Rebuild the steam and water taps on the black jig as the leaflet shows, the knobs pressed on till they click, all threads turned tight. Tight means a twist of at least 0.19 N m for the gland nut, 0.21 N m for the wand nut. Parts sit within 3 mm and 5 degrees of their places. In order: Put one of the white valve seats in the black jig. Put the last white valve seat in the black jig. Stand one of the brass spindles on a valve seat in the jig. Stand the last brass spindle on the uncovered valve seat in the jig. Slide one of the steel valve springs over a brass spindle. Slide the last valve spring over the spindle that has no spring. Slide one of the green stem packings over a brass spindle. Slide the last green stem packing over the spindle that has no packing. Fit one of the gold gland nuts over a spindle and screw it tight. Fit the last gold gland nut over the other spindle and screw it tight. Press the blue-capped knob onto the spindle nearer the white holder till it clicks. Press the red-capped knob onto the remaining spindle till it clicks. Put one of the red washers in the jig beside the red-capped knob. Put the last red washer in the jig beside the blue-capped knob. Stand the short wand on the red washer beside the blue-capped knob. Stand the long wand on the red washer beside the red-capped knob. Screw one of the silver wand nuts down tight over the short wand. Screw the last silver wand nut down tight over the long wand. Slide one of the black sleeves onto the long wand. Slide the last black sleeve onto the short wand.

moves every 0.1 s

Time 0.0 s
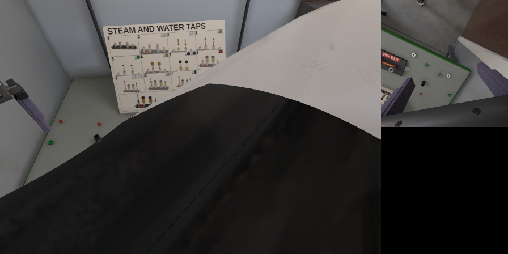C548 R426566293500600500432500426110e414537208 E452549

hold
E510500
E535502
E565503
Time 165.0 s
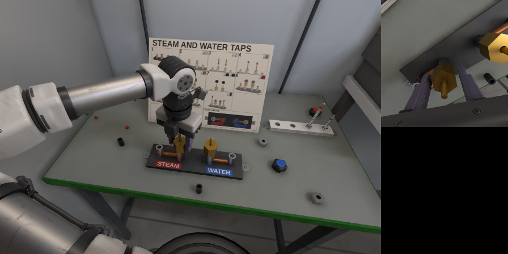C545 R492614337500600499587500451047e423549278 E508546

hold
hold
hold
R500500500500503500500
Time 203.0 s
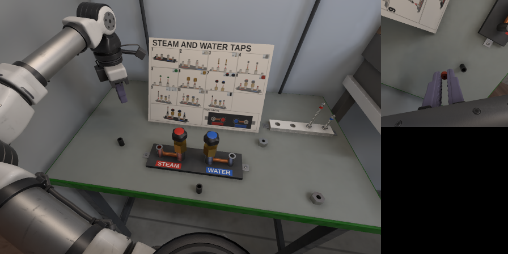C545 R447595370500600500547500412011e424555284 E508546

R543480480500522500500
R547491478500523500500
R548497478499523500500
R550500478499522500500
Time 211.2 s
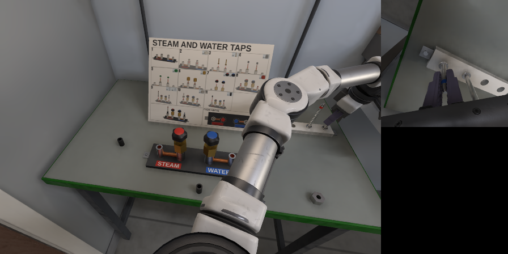C545 R622620368489598517416500445009e544565325 E508546

R500488500
R498476499
R490466493500499500500
R479466485500498500500
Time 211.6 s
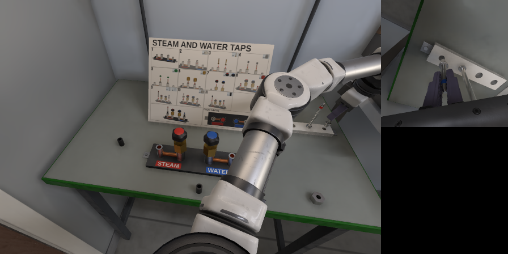C545 R620612367489598517417500445009e542561325 E508546

R467474477500494500500
R459484472500490501500
R455492470499489501500
R454495470499490500500
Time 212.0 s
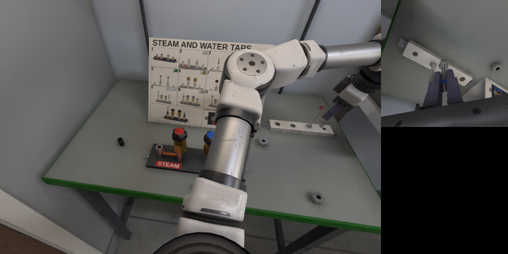C545 R604604356487598516423500436009e523552330 E508546

R452496472499491500500
R450496474499491501500
R449496477499491501500
R449496479499491500500
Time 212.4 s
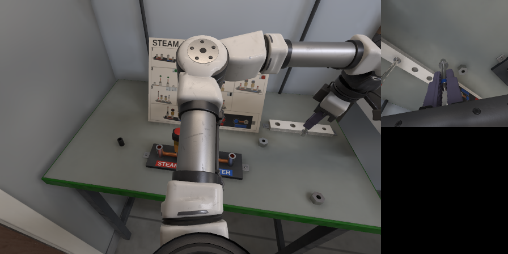C545 R583602345485598514432500426009e501547330 E508546

R448496482499490500500
R447496484499490500500
R446496486499491501500
R446496487499491501500
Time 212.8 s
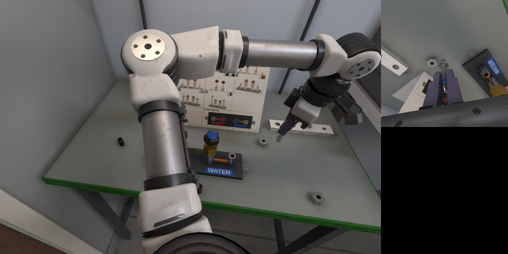C545 R561600338483598512443500418009e480543326 E508546

R446497487499490500500
R446498488500490500500
R448503488500491500500
R454509489499492500500
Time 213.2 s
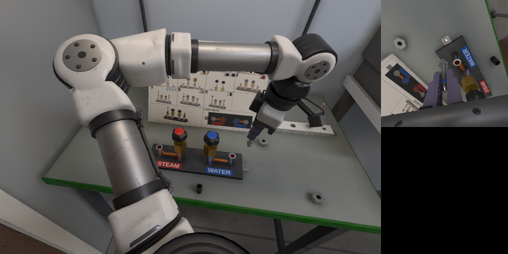C545 R538600333482598509455500411009e459543316 E508546

R470516493499495501500
R486518497
R496513499
hold
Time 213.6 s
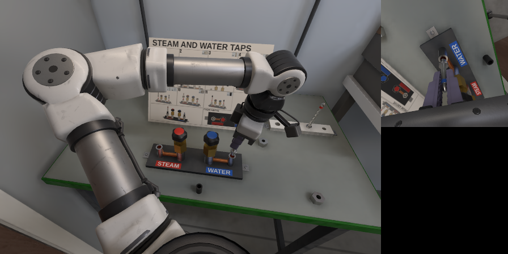C545 R530606331481598508459499409009e451546313 E508546

hold
hold
R500500500
R500502500
R500504500
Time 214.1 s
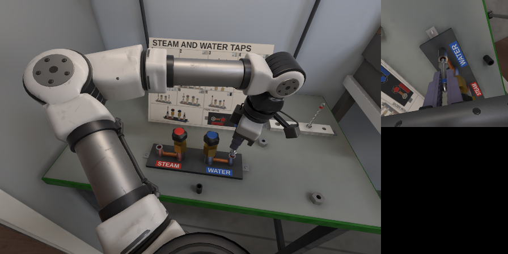C545 R530607331481598508459499409009e451546313 E508546

R500505500
R500505500
R500505500
R500505500
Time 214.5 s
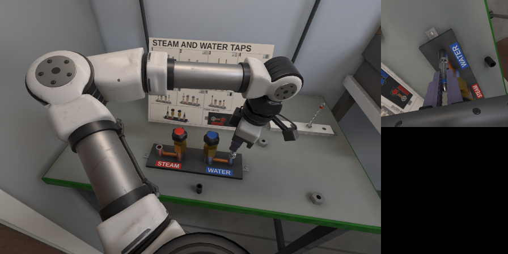C545 R530609331481598508458499409009e451547313 E508546

R500505500
R500505500
R500505500
R500505500
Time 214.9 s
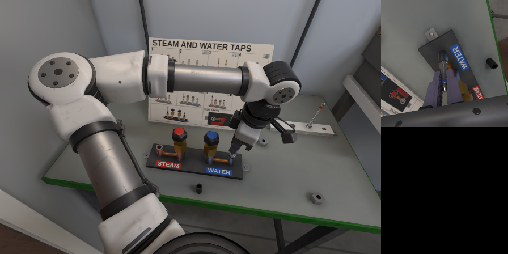C545 R530611331481598508458499409009e451548314 E508546

hold
hold
R500501500500500499513
hold
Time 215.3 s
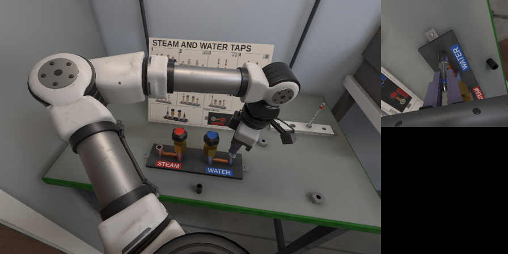C545 R530611331481598508458500409009e451548314 E508546

hold
hold
hold
hold
R500498500
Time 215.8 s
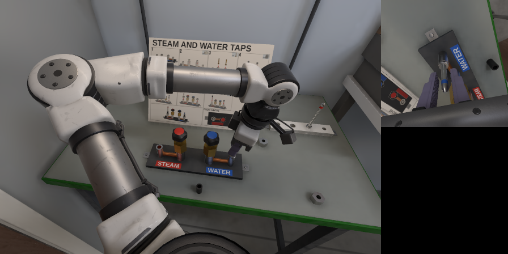C545 R530612331482598508458500409022e451548314 E508546

R500489500
R500478500
R501465501
R505457503500500500503
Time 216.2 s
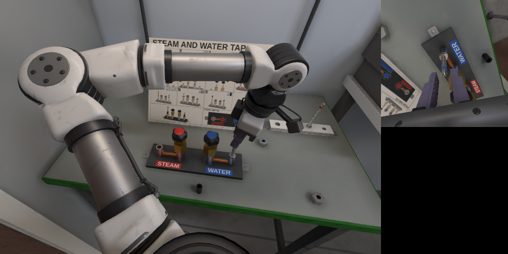C545 R530600331482598508459500409022e451545312 E508546

R517459508
R530467514499500499500
R540479519498501498500
R544489522498501497503
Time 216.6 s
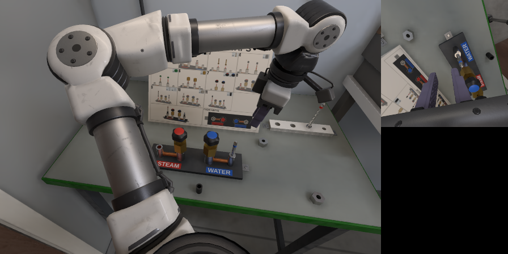C545 R544588338484598506458499409025e462539316 E508546

R547495523499501496500
R548498523499501496500
R548500523499501496500
R547501524499500497500
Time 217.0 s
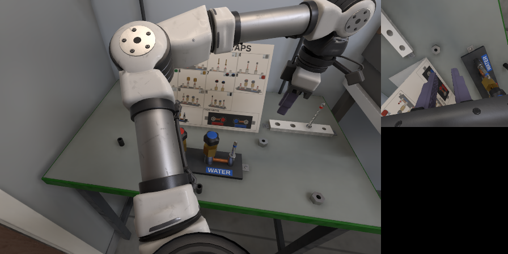C545 R564587348489599504457499410025e480540324 E508546

R547500524499500497500
R548500523499501496500
R548500524500501496500
R547501524500501496500
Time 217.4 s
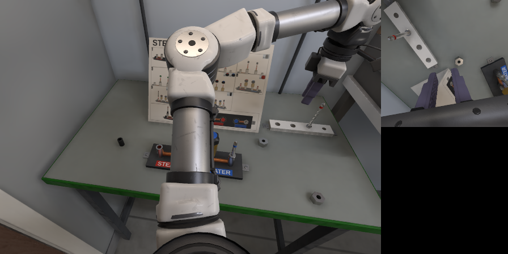C545 R584586357494600502456499410025e500543329 E508546

R547501524499501496500
R547502524499501496500
R545507522499501497500
R540512520500501497500
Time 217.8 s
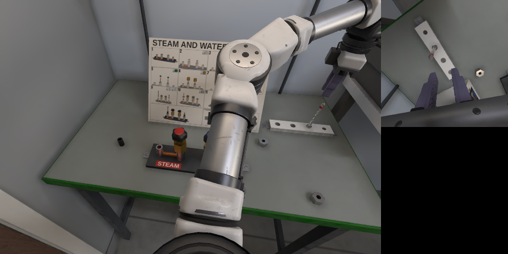C545 R603588367499600500455499411025e522548328 E508546

R527518514
R513519507
R504513503
hold
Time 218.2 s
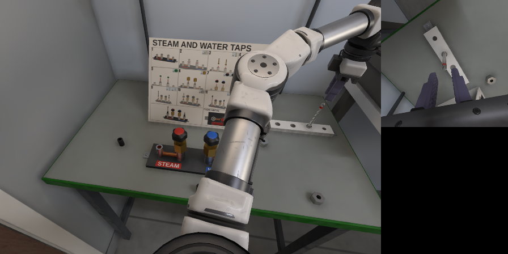C545 R609593369500600500455500411025e531553327 E508546

hold
hold
R500509500
R500519500
R500528500
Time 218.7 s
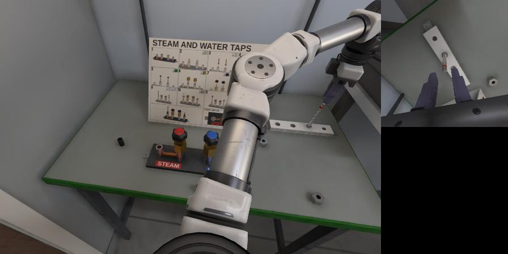C545 R609597369500600501455500411025e529554329 E508546

R500533500
R500535500
R499534500
R500528500
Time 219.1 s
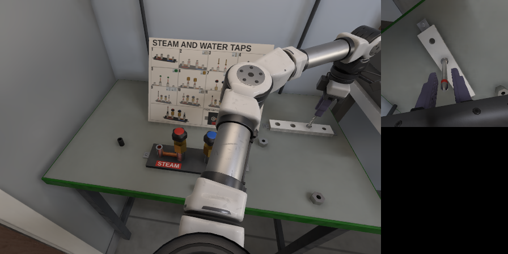C545 R609612369500600500455500411025e527561331 E508546

R500520500
R500510500
hold
hold
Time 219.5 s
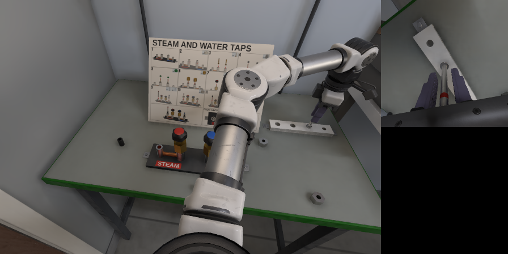C545 R609617369500600500455500411025e526563332 E508546

R500500500500500500475
hold
hold
hold
hold
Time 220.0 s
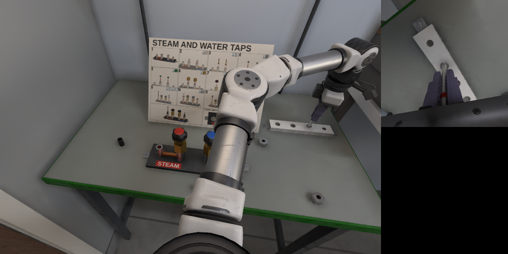C545 R609617369500600500455500411009e526563332 E508546

hold
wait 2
R500488500
R500474500
R499460500
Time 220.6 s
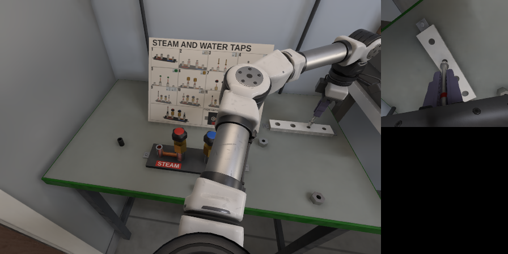C545 R609610369500600500455500411009e527561331 E508546

R497451499
R494447498
R489447497
R480451495
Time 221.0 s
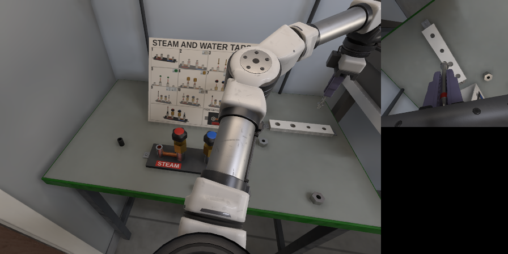C545 R605588369500600501455501411009e527551328 E508546

R471456494
R460469491499499500500
R453481489
R448492489
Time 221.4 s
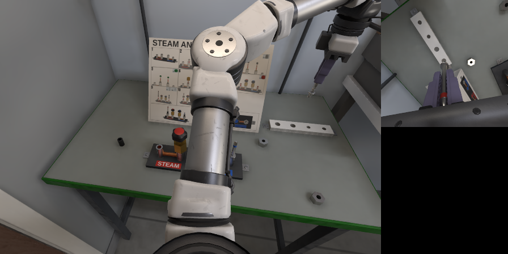C545 R588576365500600500455501411009e511543328 E508546

R446498488
R446501487499499501500
R446500487
R446500488
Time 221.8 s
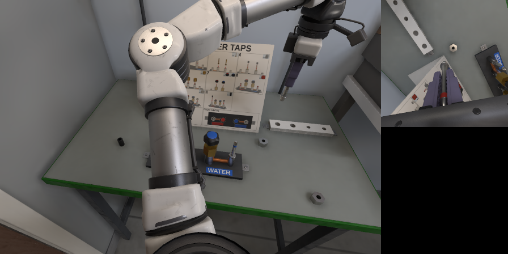C545 R564576359500600500456500410009e487541326 E508546

R446501488500499500500
R446501488
R446501488
R446501488
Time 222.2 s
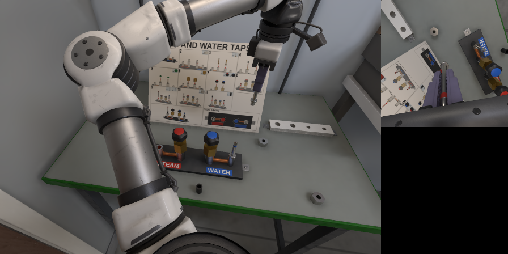C545 R541576354500600501457500410009e465542319 E508546

R446500488e454504474
R446500488499499500500
R446500487
R446501488
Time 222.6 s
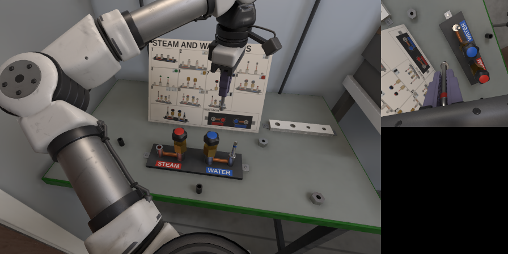C545 R518576349500600500458500409009e446544307 E508546

R446500488
R446500488e467508465
R447501488500499501500e470498457
R447504488e472501456
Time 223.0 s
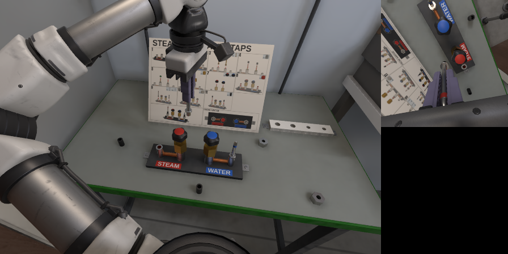C545 R495577344500600500458500409009e431547292 E508546

R449510488500499500500e475509460
R455523490e479507460
R464535492e482511466
R476543494e485519478
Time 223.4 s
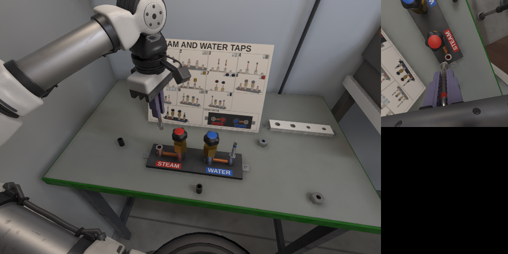C545 R478588340500600500459500409009e421551275 E508546

R486546497
R494539499
R499527500
R500514500
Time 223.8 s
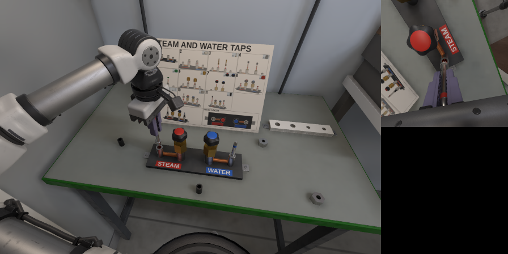C545 R475603340500600500459500409009e417560272 E508546

hold
hold
hold
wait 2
R500502500
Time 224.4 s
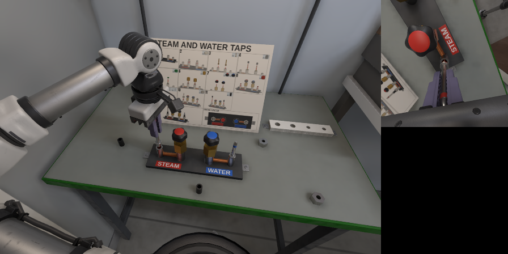C545 R475603339500600500459500409009e417561272 E508546

R500504500
R500505500
R500505500
R500505500
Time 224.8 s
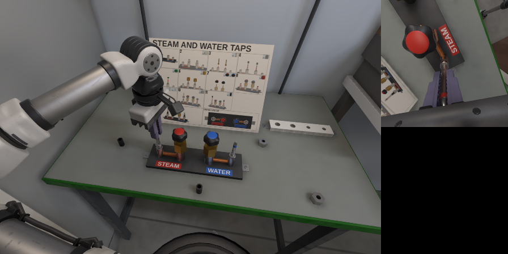C545 R475605339500600500459500409009e417561272 E508546

R500505500
R500505500
R500505500
R500504500
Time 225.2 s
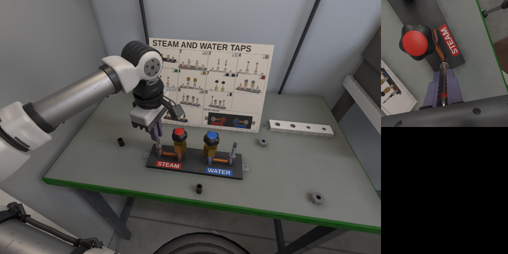C545 R475607340500600500459500409009e417563272 E508546

R500504500
hold
hold
hold
R500500500499500500513
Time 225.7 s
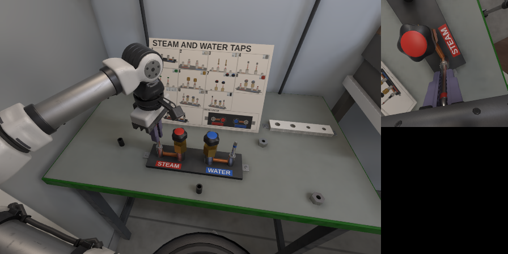C545 R475608340500600500459500409009e417563272 E508546

hold
hold
hold
R500494500
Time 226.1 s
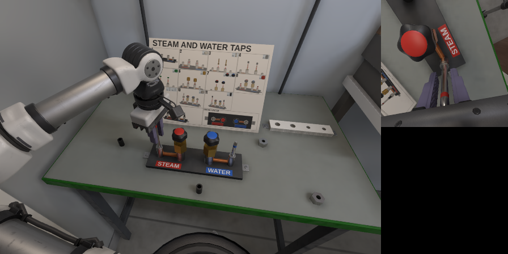C545 R475608340500600499459499409022e417563272 E508546

R500482500
R500467500
R500454500
R510453501500499501522
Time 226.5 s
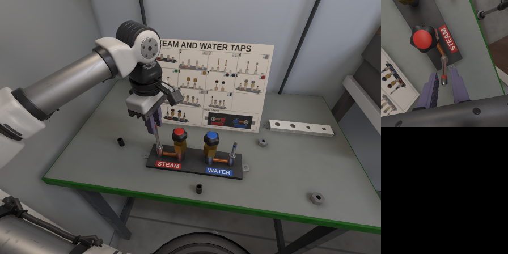C545 R475595340500600499459499409022e418557272 E508546

R526462504
R542477506500497500500
R551492508500496499500
R555503508500496500500e524482533
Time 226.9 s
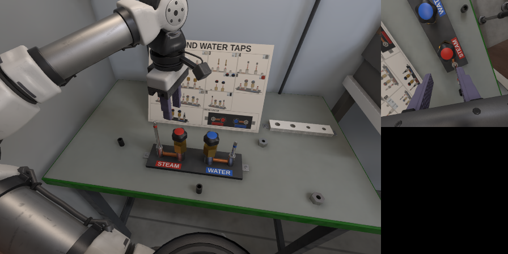C545 R491585342500600499462499407044e426547283 E508546

R556509508500496500500
R555513507500496500500e526498539
R554516508500496499500e527509543
R553519508500496499500e529508540
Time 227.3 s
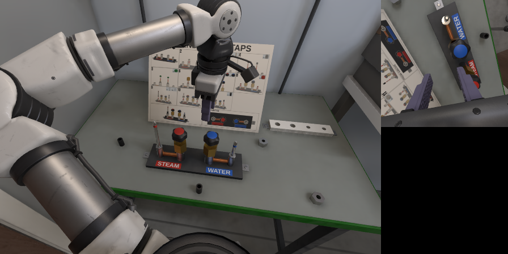C545 R514589345499600499468499405044e438545299 E508546

R552521508501496500500e532505537
R551523507501496500500e532516539
R550526507500496499500e533520537
R548529508500496499500e535515532
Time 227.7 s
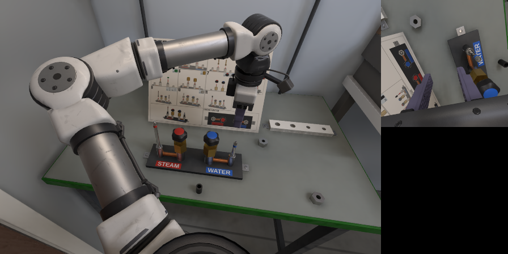C545 R536599348499600499474499403044e452550316 E508546

R547530507501497500500
R545532506501497500500
R542535506500497499500
R531533506500498499500
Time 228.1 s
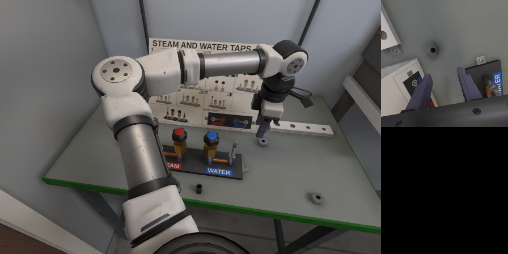C545 R556614350499600499479499402044e468555327 E508546

R517529503
R507520501
R502509500
hold
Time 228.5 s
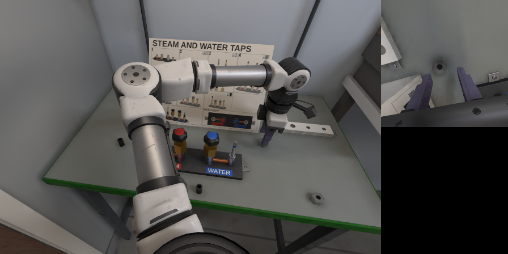C545 R561622351499600499479499402044e473559330 E508546

hold
R500501501500505500500
R502504502500512500500
R503507503500519500500
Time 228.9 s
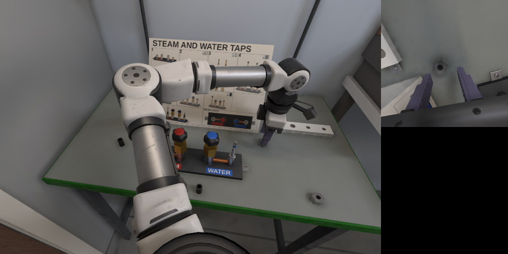C545 R561623352500600499471499404044e473560330 E508546

R504508503500524500500
R503509503500523500500
R503510502500519500500
R502512501500511500500
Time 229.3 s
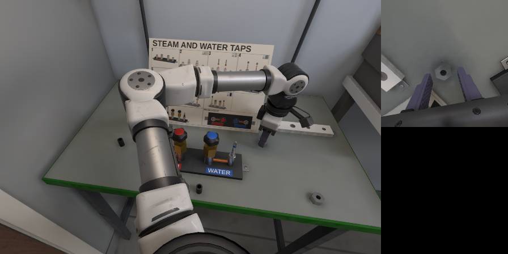C545 R562627353499600499443499418044e474564331 E508546

R501514501500503500476
R500510501
hold
hold
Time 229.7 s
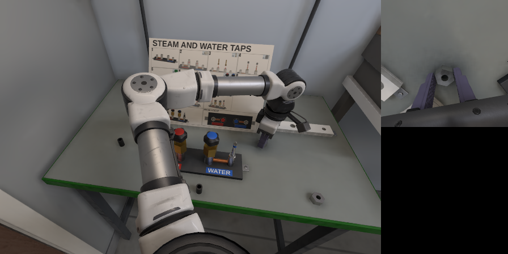C545 R563631353499600499440499420029e475566332 E508546

hold
hold
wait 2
R498488498
R496476497500499500500
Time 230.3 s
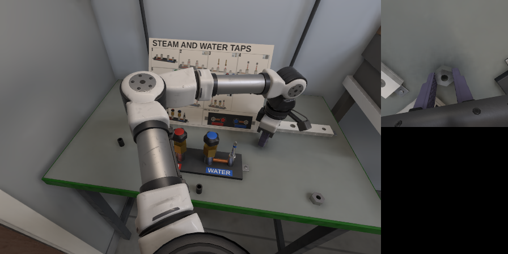C546 R562627352500600499440499420028e474565331 E508546

R490470493500493500500
R485470490500485500500
R483473488500476500500
R483477488500468500500
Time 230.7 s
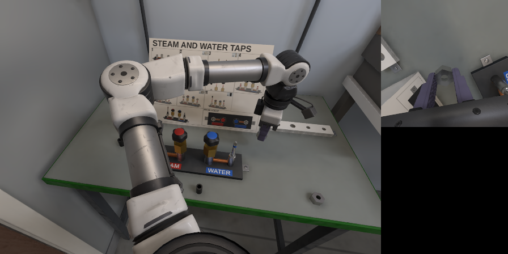C545 R556616348500600500464500407028e469557328 E508546

R481479487500465500500
R479478485500464500500e480489486
R477477484499464500500e478497487
R477478484499464500500
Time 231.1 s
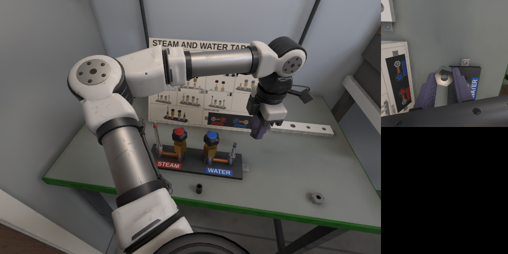C545 R547606342500600500517500401028e460552321 E508546

R477478484500464500500e479491483
R478479484500464500500e480495484
R479482486499464500500e482492483
R481485487499465500500e484493484
